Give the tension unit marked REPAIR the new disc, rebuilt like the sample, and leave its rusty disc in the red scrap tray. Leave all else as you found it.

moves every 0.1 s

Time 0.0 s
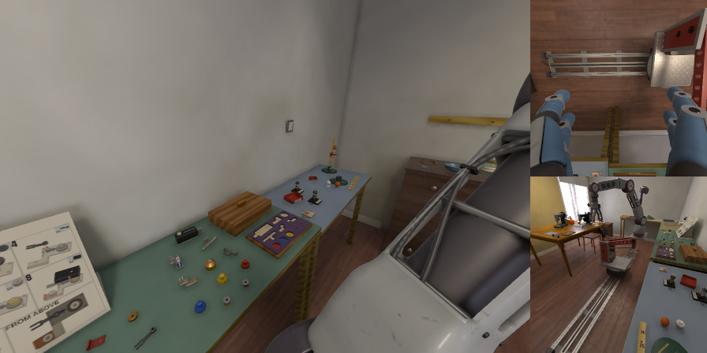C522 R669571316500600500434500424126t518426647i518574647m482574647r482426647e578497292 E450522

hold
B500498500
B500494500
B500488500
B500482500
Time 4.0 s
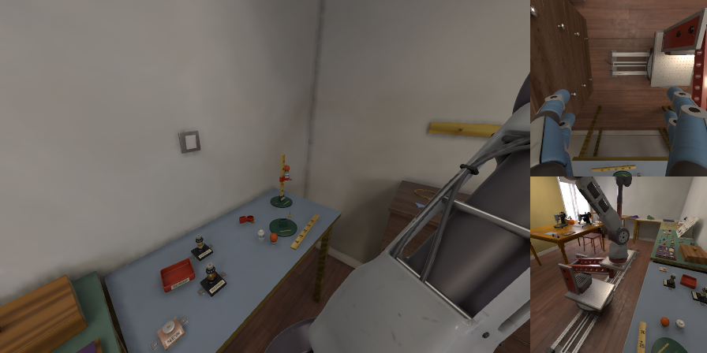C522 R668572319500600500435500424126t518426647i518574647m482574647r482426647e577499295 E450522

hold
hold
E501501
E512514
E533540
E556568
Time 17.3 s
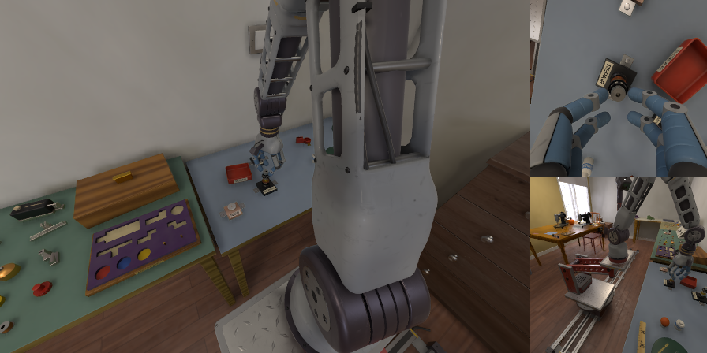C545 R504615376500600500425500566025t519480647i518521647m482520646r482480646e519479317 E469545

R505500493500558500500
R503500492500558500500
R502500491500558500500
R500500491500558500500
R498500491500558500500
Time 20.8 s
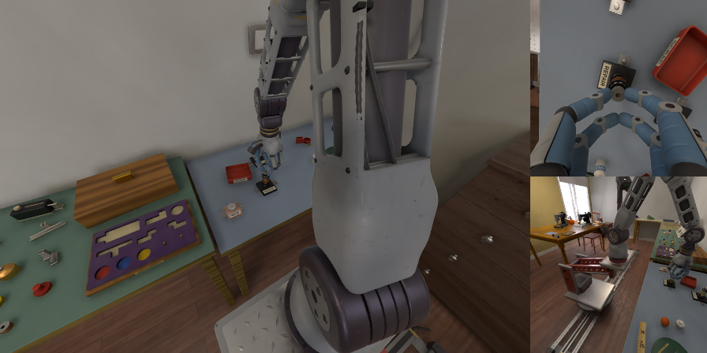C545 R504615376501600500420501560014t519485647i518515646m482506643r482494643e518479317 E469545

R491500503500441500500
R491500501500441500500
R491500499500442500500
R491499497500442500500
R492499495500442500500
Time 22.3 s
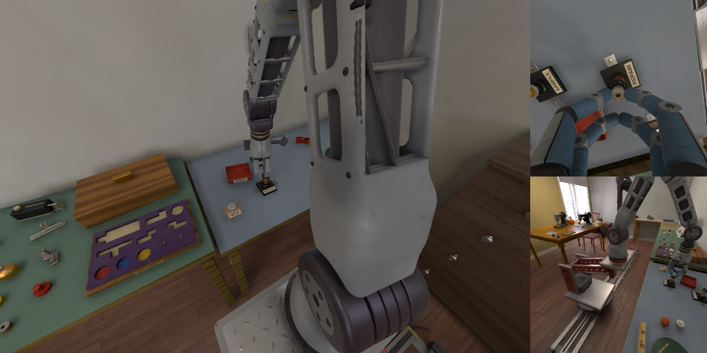C545 R496614372500600500514500401014t519485647i518515646m482506643r482494643e516478314 E469545

R500500501500508500500t500501500i500499500m500499500r500501500
R500500503500520500500t500499500i500501500m500501500r500499500
R500500505500532500500
R501500506500545500500t500499500i500501500m500501500r500499500
R503500508500554500500i500501500m500501500r500499500
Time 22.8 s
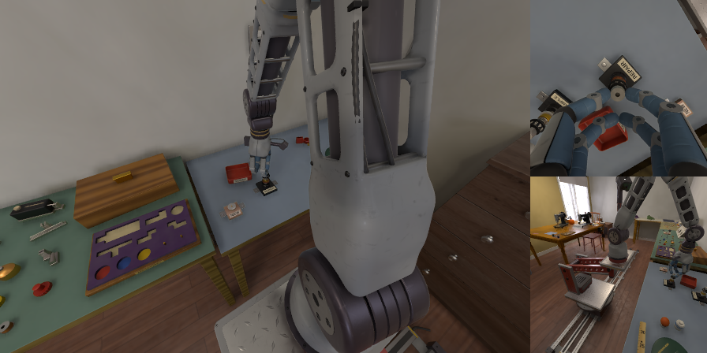C545 R497614374500600500467500406019t519482648i518517647m482508643r482492643e516479315 E469545

R505500508500557500500t500496499i500505500m500505500r500495500
R507501506500558500500t500496499i500504500m500509502r500491502
R508500505500558500500t500497499m500510503r500490503
R508500503500558500500t500500499m500508503
R508500501500558500500t500501500r500495502
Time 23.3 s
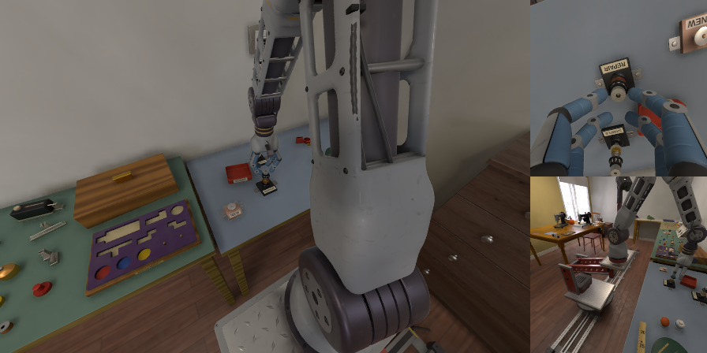C545 R500614377500600500401500485026t519478647i518521647m482517646r482483646e517480317 E469545

R509500500500558500500m500503501
R509500498500558500500m500502500r500498500
R508500496500558500500
R506500494500558500500
R505500493500558500500
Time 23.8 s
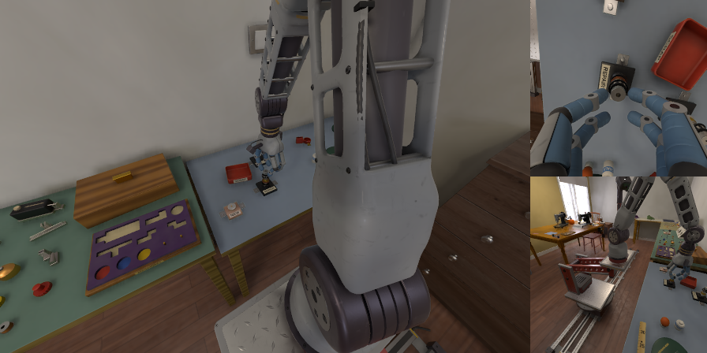C545 R505614375500600499441501581026t519479647i518521647m482520647r482480646e519479316 E469545

R504500491500558500500
R502500491500558500500
R499500491500557500500
R497500491500557500500
R496500492500558500500
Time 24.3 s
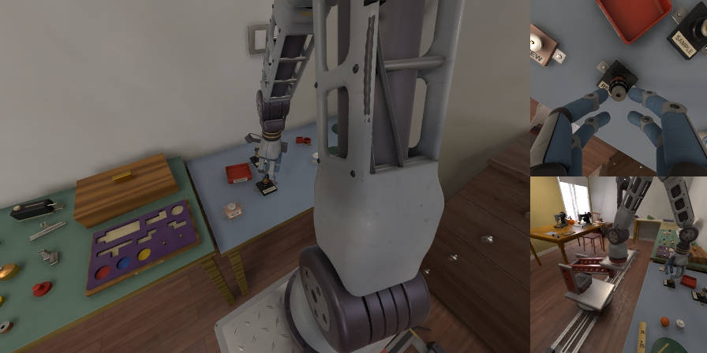C545 R505614370500600500545501590026t519479647i518521647m482520647r482480646e520477313 E469545

R495500494500558500500
R493500495500558500500
R492500496500558500500
R491500498500558500500
R491500500500558500500
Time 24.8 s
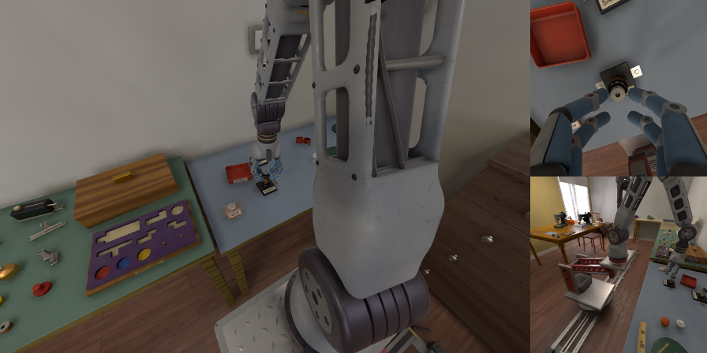C545 R501614368500600500600500501026t519479647i518521647m482520647r482480646e518477312 E469545

R491500502500558500500
R492500503500557500500t500502500i500498500m500498500r500501500
R494500504500549500500t500505500i500494500m500495500r500505500
R496500504500538500500t500505500
R498500502500522500500t500505500i500494500m500495500r500505500
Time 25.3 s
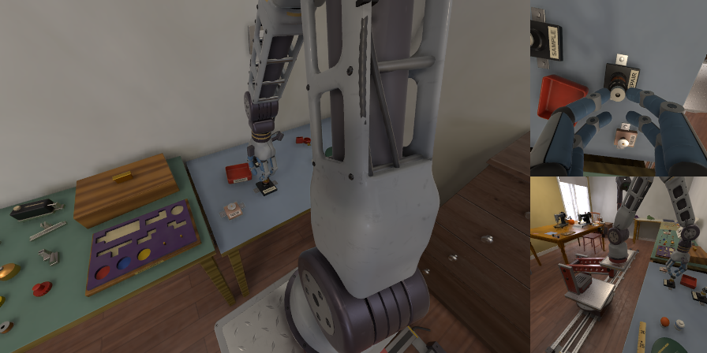C545 R497614370500600500559500420019t519482647i518517647m482517647r482483646e516478313 E469545

R500500500500505500500t500500499i500499500m500495500r500505500
R502500498500486500500t500504498i500495498m500497499r500503499
R503500496500469500500t500509496i500489495m500492496r500508496
R506500496500455500500t500514495i500483493m500487494r500513494
R508500496500446500500i500483493m500488494
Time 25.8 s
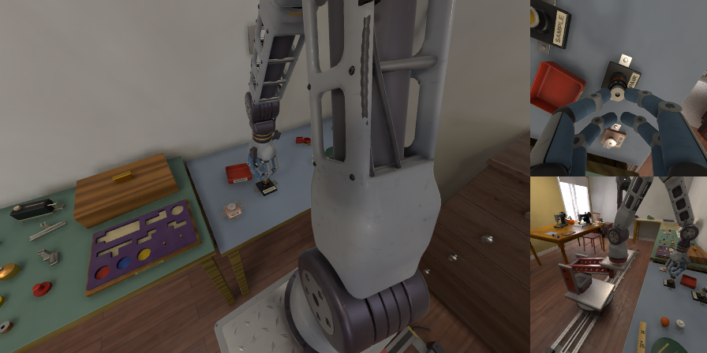C545 R499615368500600500584500445015t519484646i518515646m482508643r482492643e517477312 E469545

R509500497500443500500m500492497
R509499499500442500500
R509499501500441500500
R508500503500441500500
R507500505500442500500
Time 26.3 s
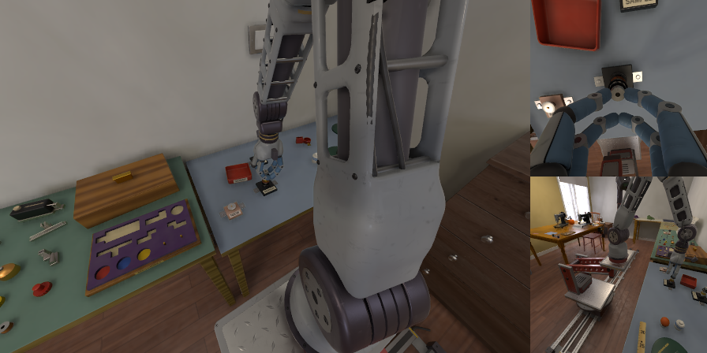C545 R503614368500600500587500549015t519484646i518515646m482506643r482494643e519477312 E469545

R506499507500442500500
R505499508500441500500
R503500508500441500500
R501500509500441500500
R499499509500441500500
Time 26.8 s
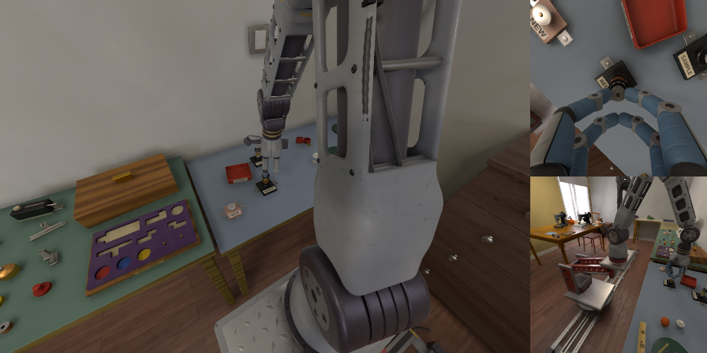C545 R506614373500600499495501600015t519485646i518515647m482506643r482494643e520478315 E469545

R497499508501442500500
R495500507501442500500
R493500506500441500500
R492499505500441499500
R492499503500442500500
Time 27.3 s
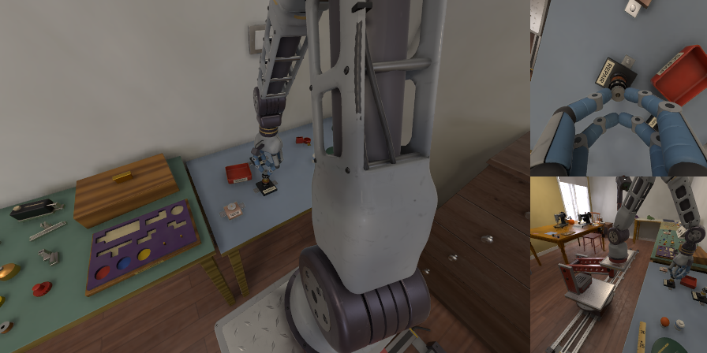C545 R503614377500600500409500541015t519484646i518515647m482506643r482494643e518479317 E469545

R491500501500442500500
R491500498500441500500
R491499497500441500500
R492499495500442500500
R494499493500442500500
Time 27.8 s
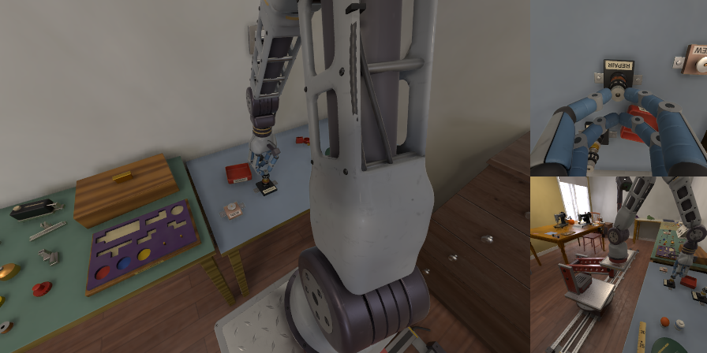C545 R498614376500600500422500437015t519484646i518515647m482506643r482494643e516479316 E469545

R495498492500442500500
R497498491500443499500
R499498492500450499500
R500498494500461500500
R500498496500478500500
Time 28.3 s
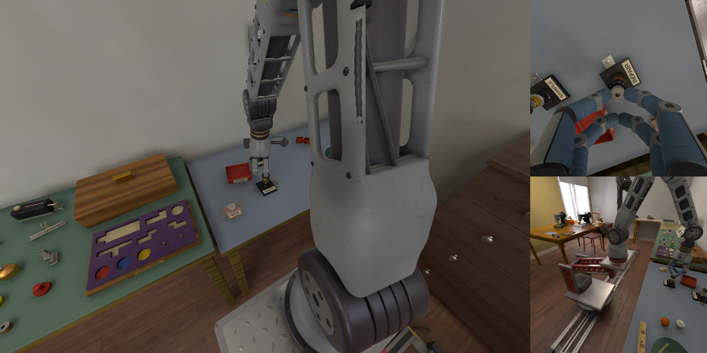C545 R496614372500600500507500400015t519484647i518515646m482506643r482494643e516478314 E469545

hold
hold
R500499501500503500500t500509496i500488495m500496498r500505498
R500499501500508500500t500503499i500496499m500498500r500502500
R500499503500520500500t500499500i500501500m500501500r500499500
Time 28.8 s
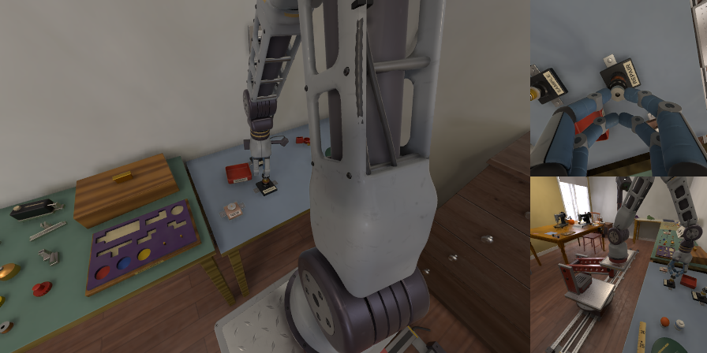C545 R496614372500600500508500400016t519483647i518515647m482506643r482493643e516478314 E469545

R500499505500532500500
R502500507500544500500t500499500
R503500508500553500500i500500499m500501500r500499500
R505500507500557500500t500497500i500502500m500503500r500497500
R506500506500558500500i500504500m500504500r500496500
